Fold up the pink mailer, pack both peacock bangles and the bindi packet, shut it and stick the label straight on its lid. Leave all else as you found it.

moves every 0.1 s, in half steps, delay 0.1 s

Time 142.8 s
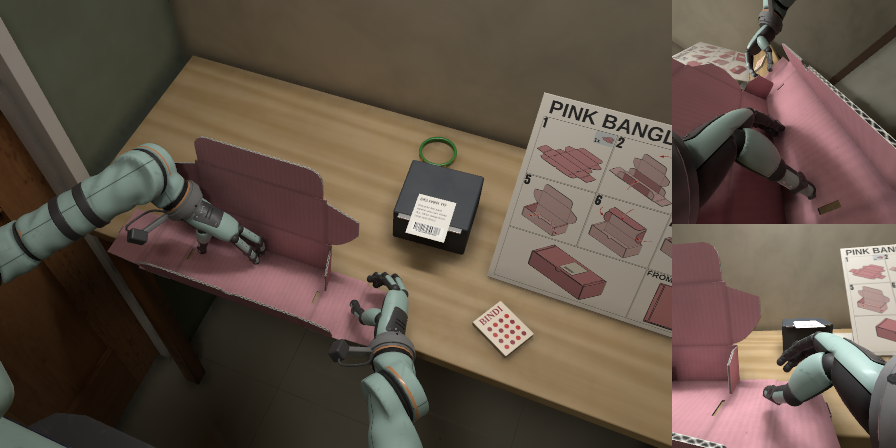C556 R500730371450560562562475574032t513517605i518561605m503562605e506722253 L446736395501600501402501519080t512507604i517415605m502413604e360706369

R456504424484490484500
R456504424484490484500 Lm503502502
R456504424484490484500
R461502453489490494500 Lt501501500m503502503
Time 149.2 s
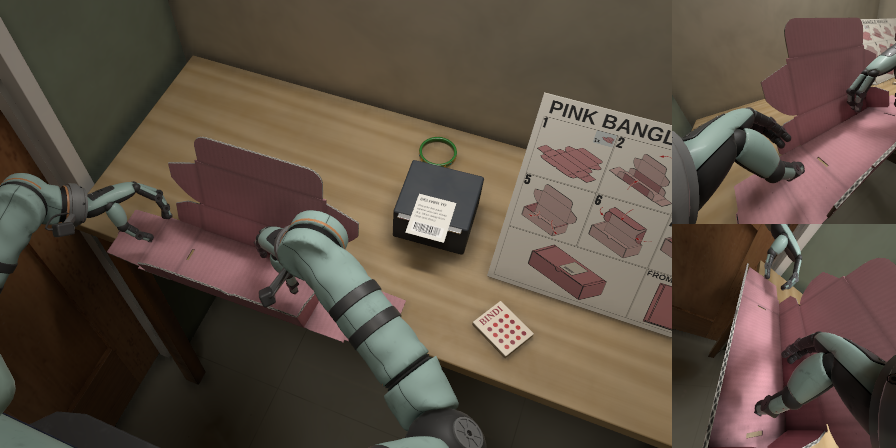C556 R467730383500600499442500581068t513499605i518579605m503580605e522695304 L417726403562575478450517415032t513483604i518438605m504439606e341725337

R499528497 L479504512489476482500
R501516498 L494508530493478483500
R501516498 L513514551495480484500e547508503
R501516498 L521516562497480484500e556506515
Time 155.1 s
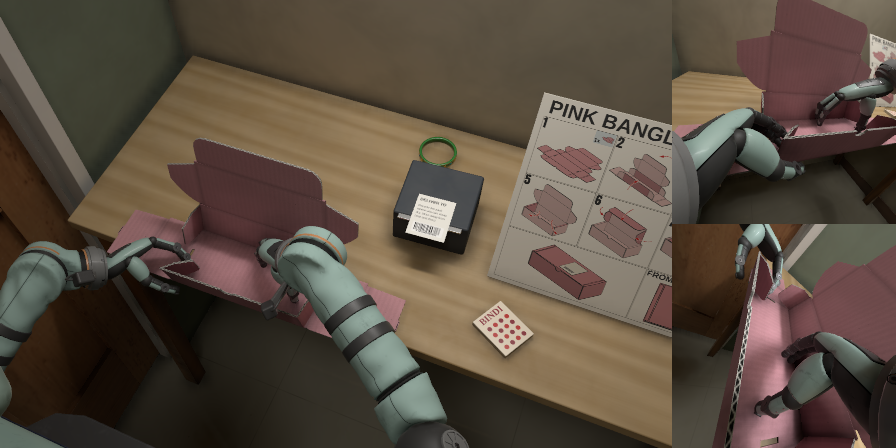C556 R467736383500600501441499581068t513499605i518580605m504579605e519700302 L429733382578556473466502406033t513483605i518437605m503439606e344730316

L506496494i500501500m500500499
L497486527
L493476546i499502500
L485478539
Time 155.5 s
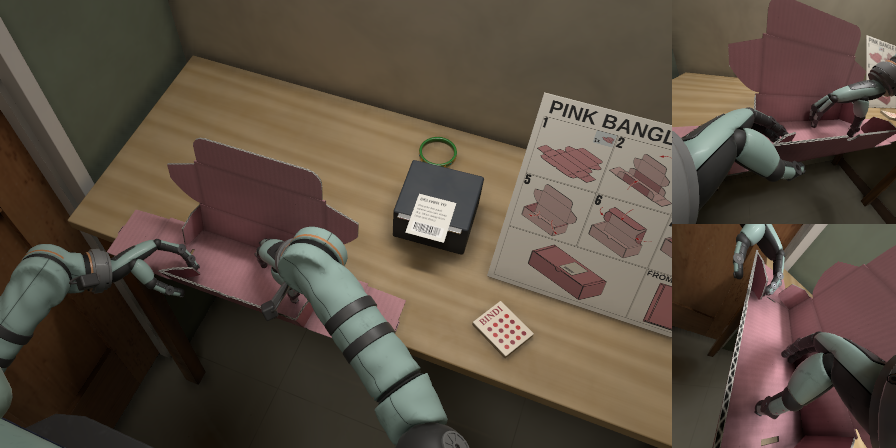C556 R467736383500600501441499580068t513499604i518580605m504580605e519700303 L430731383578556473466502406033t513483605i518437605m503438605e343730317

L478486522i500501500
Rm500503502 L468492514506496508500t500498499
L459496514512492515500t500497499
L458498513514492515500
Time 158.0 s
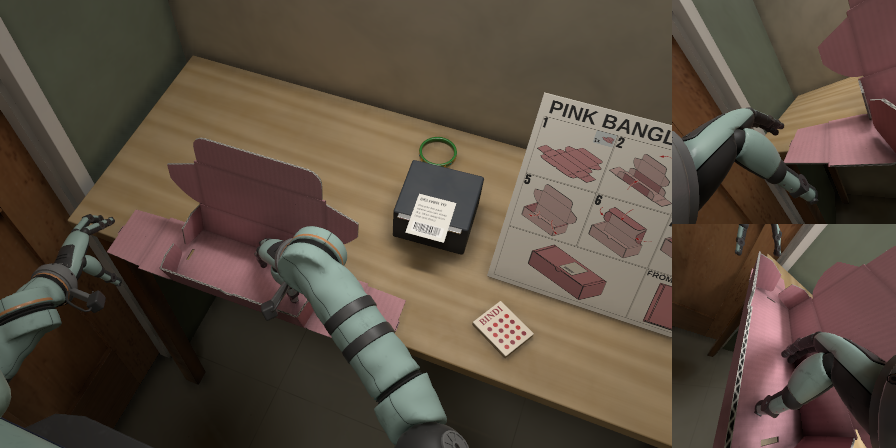C556 R467736383500600501441499580068t513499605i518580605m503580605e519700303 L398733395533582546523541411080t512511603i518411604m503410605e341729303

Rt500503500 L484520511520474490500e497498489
L484526509521478482500e491496490
L485528508522482478500e489498494
Rm500503502 L490526511520486479500e502500494
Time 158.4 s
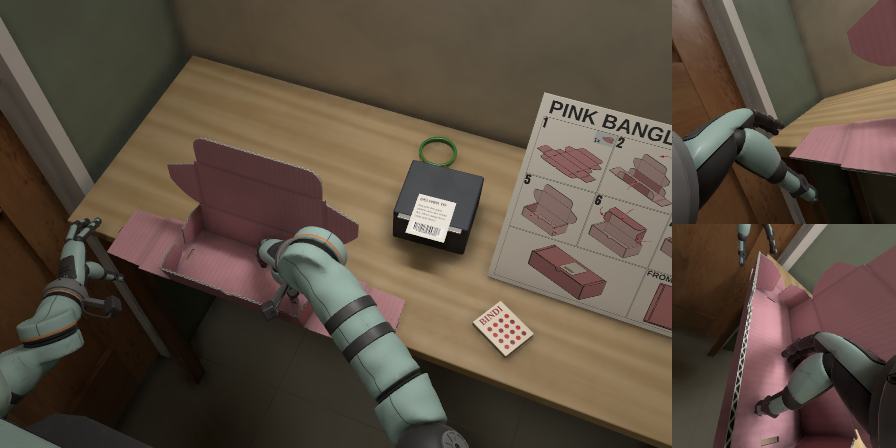C556 R467736383500600501441499580068t513499605i518580605m504580605e519700302 L394737398527572564543550425080t512511603i518411604m503410605e340729301

L502516530513490487500e513506519
L514500547504496495500e514506547
L509478535497498497500e505504542
L502456513494496498500e506502521
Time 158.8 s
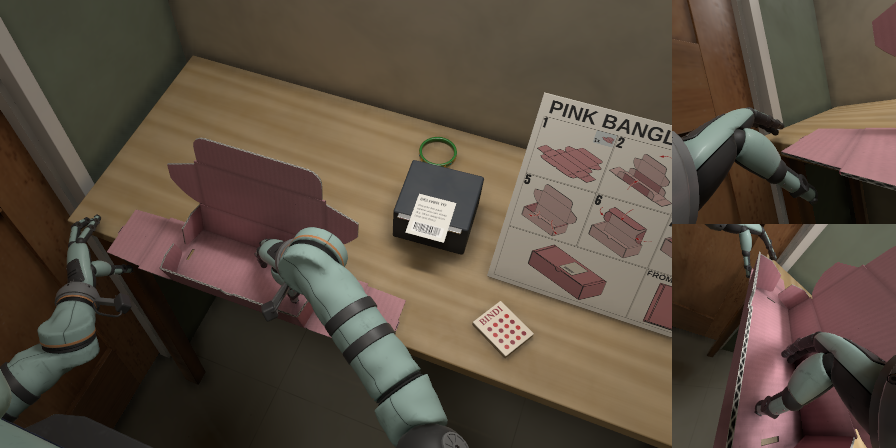C556 R467736383500600502441498580068t513499604i518580605m504580605e519700302 L395740405529562573554552434080t512511603i518411604m503410605e342730307

L503442505491496497500e513504517
L509434505489494496500e519504532
Rm500503501 L521434501489492496500e528504541
L534434494487492496500e544504546
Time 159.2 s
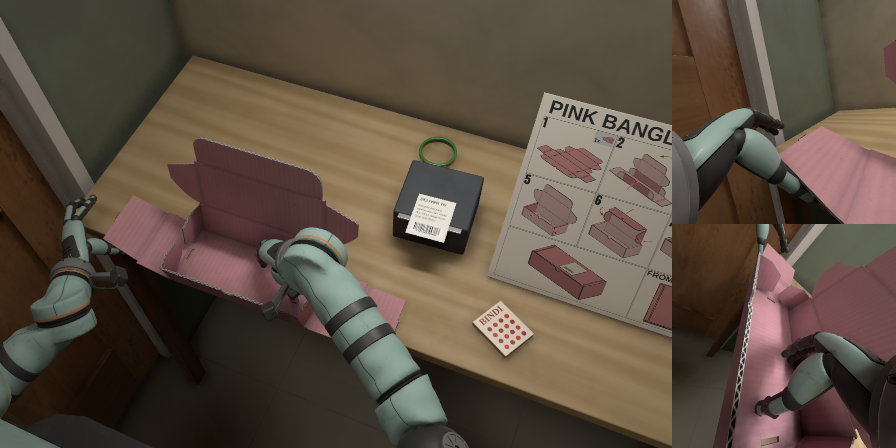C556 R467736383500600502441498580068t513499604i518580605m503580606e519700302 L395729406528565570558547433080t512511603i518411604m503410605e344730311

L550438489487492496500t502499501e561504552
L563444489487490496500e576500557
Rm500503501 L575458496485490495500e585492562
L580472501486492497500e587486550
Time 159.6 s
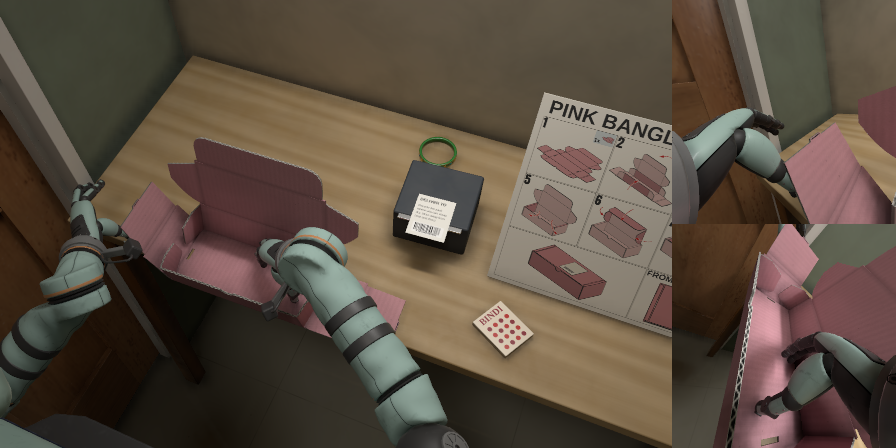C556 R467736383500600502441498581068t513499604i518580605m503580605e519700302 L408715404526572565564537433080t513510603i518411604m503410605e361730326

L550484502e559490524
L517492499498498499500t502501500e521496507
L500498500
Lt502502500
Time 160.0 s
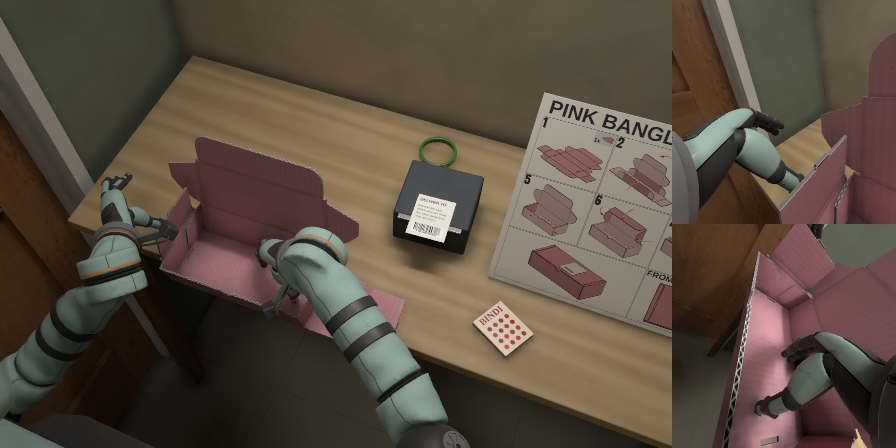C556 R467736383500600502441499580068t513499604i518580605m504580605e519700302 L417712404525574562567533434080t513509604i518411604m503410605e368729329

hold
Rt499503501 Lt500502499
Lt500502499
L499502502t500502499
Rt499502500
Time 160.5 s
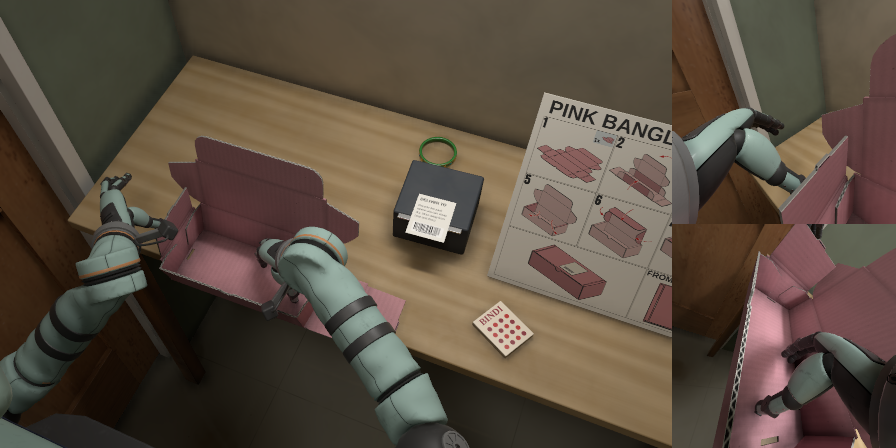C556 R467736383500600501441499581068t513499605i518580605m503580605e519700302 L416712404525574562567533433080t514510603i518411604m503410605e368729329

hold
Lt500502499
hold
Rm500502501 Lt501502499
hold
Lt499500500
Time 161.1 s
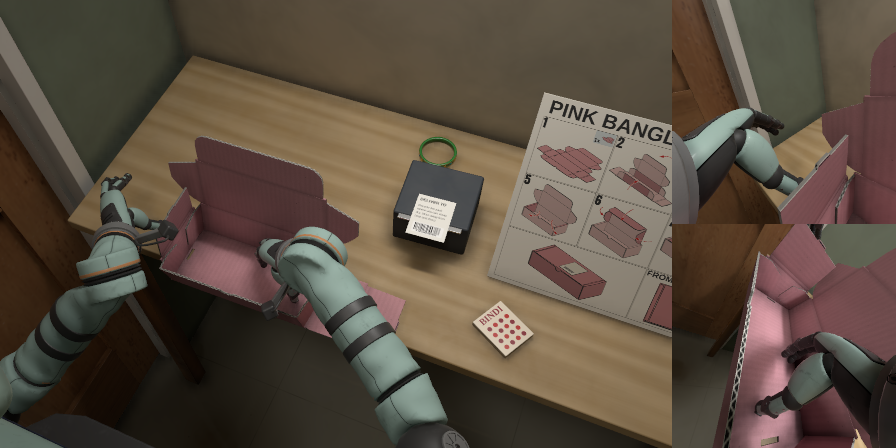C556 R467736383500600501441499581068t513499605i518580605m503580605e519700302 L416712404525574562567533433080t513511602i518411604m503410605e368729329

Lt499499500
L502496501499500497500t500493503i500502501m500502500
L514476503493498489500t500487502i500507501m500508500
L529454501488494479500t500487501i500512501m500512500e566486510
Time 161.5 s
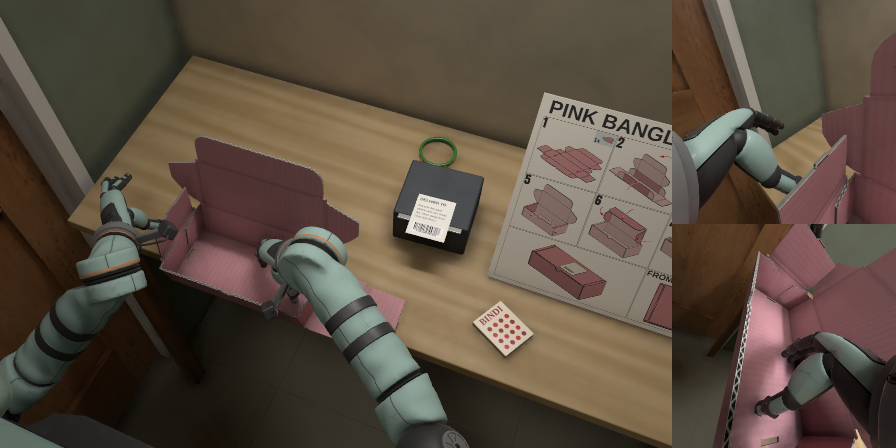C556 R467736383500600501441499581068t513499605i518580605m503580605e519700302 L416712404525574562567532433080t512508603i518411604m503411605e368729329

L537470498487494477500i500512500m500512500e554486510
L536502493489498477500t500501500i500502500m500501500e528492503
L533518490489500477500t501488500i500509500m500506500e513498500
L531522489488500479500t502477497i499516499m500510499e509498499
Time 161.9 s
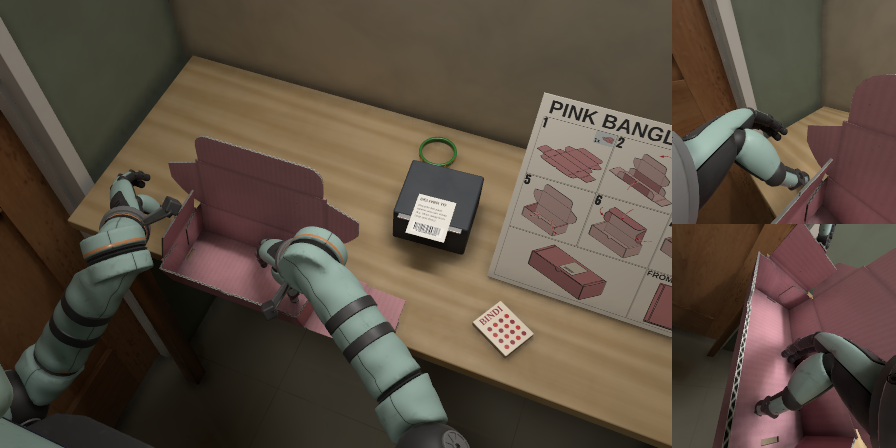C556 R467736383500600501441499581068t513499604i518580605m503580605e519700302 L425708403538574555573512433060t512495605i518423606m503422605e379727330

Rt499502500 L528526492487500481500t502472495i499520498m500513499e503498499
L525530494486500478500t500509500i500497500m500502500e496500501
L520534496486500478500t499524502i501488501m500495501e488502504
L515536499485500480500t499530501e483504507
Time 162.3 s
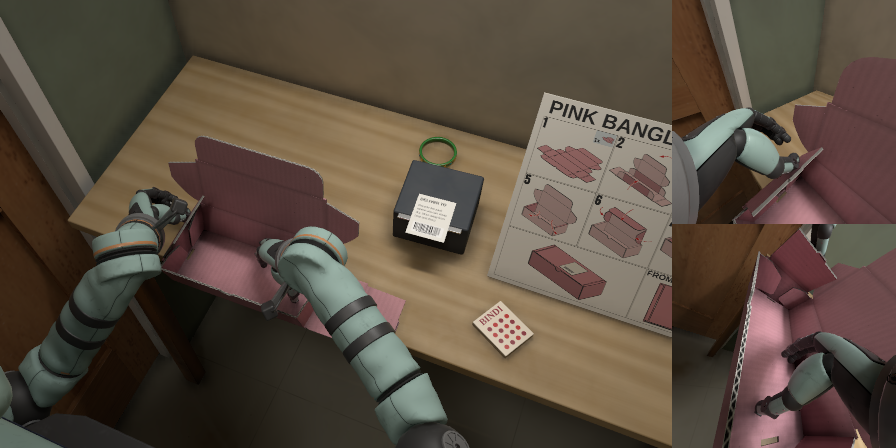C556 R467736383500600501441499581068t513499604i518580605m503580605e519700302 L431714401550572548574493433032t514477603i517435605m503431605e378727330

L508534501487500487500t498524499e480502510
L501530503491500495500t498516498e480502510
L498526506t498509498
L497522508500500500500t498503499
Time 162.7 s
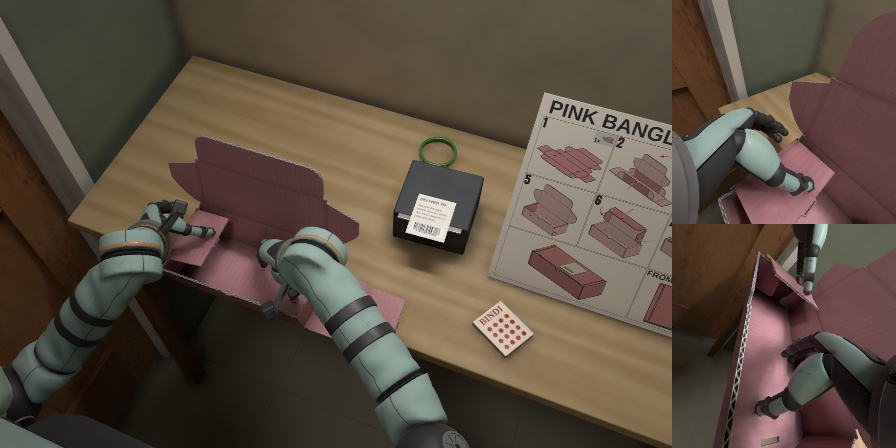C556 R467736383500600501441499581068t513499604i518580605m503580605e519700302 L433721401555571543573482434065t514504604i518426606m503427606e375727331

L498514506t498498500
L499506502501500503500t498494501
Lt498492501
Lt499491501
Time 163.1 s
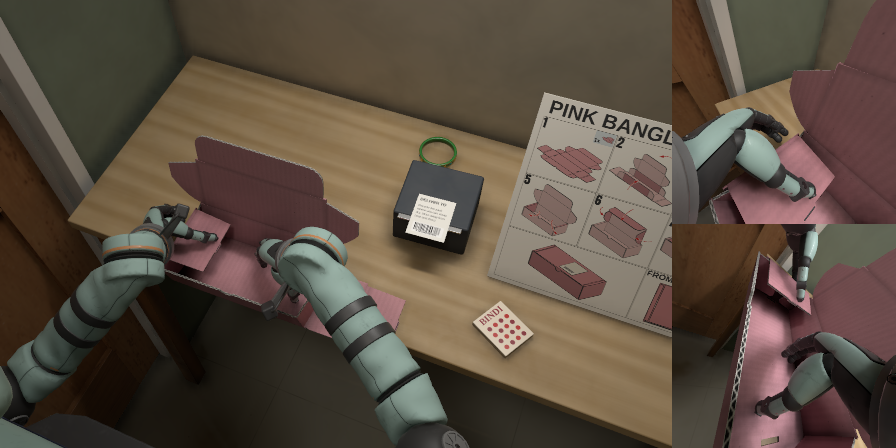C556 R467736383500600501441499581068t513499604i518580605m503580605e519700302 L433724402555572543573483434066t513505603i518426606m503427606e373727332

Lt499491500
Lt499492500
Rt499502501 Lt499493500
Rm500501501 Lt499494500
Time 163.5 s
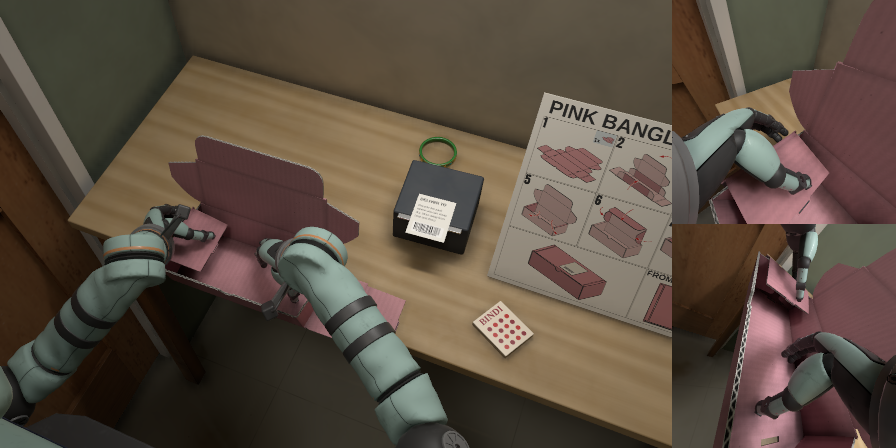C556 R467736383500600501441499581068t513499604i518580605m503580605e519700302 L433724402555572543573483434058t513498604i518426606m503427606e373727332

hold
Lt499495500
hold
L499502502502498501500t500491501i500504500m500506500
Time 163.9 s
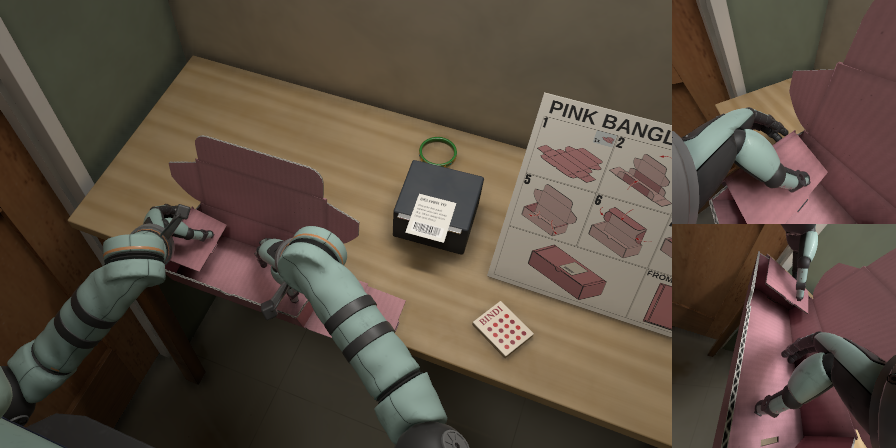C556 R467736383500600501441499581068t513499605i518580605m503580605e519700303 L433724402555572543573483434056t513495604i518426606m503427606e373727332

Rt499501500 L497510501t500487501i500510500m500511500
Rm500501502 L497514501504498501500t500487501i500510500m500512500
L497514501506498502500t499489500i500511500m500513500
L497512501504498501500t499503499i500506499m500506499
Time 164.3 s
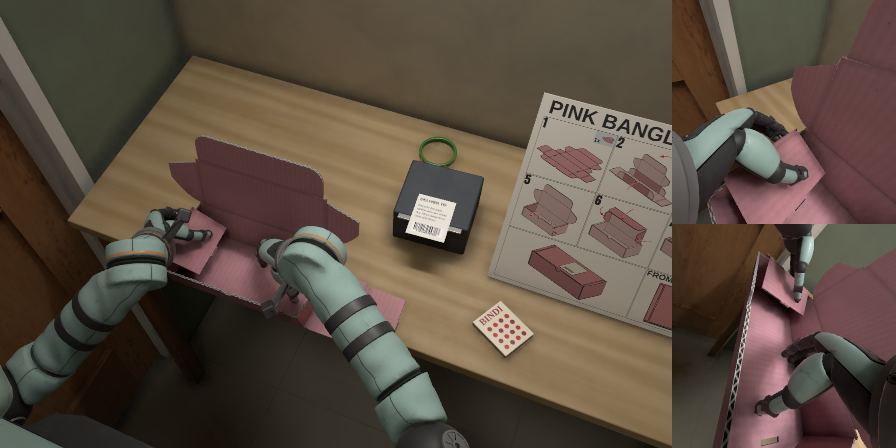C556 R467736383500600501441499581068t513499605i518580605m503580605e519700303 L433726402554571545574485435040t514488605i518434606m503436606e372728332

L497510501504498501500t499496499m500502499
L497508501504498501500t501483496i499510497m500503498
L500508500504498501500t501470492i499515496m500506498
Rt499501499m500502501 L500508500504498501500t502470490i499517495m500508497
